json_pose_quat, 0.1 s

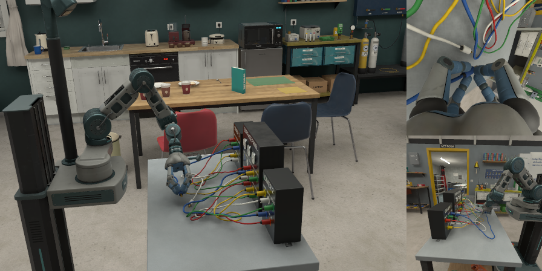R 398 -8 66, 4 -72 -69, -68 -53 51, 14, tips 0 -22 155, 11 0 151, 0 11 151, -21 0 155. Base. Camera 348 -1524 862, 9 93 -35, 99 -11 -3
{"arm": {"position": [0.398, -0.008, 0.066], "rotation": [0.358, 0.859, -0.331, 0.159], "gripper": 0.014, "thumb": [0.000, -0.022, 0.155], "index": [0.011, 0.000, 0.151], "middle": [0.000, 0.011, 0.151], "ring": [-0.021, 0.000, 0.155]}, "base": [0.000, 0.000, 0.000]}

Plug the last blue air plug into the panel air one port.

{"arm": {"position": [0.417, 0.004, 0.101], "rotation": [0.323, 0.900, -0.236, 0.172], "gripper": 0.001, "thumb": [0.000, -0.016, 0.153], "ring": [-0.011, 0.000, 0.150]}}
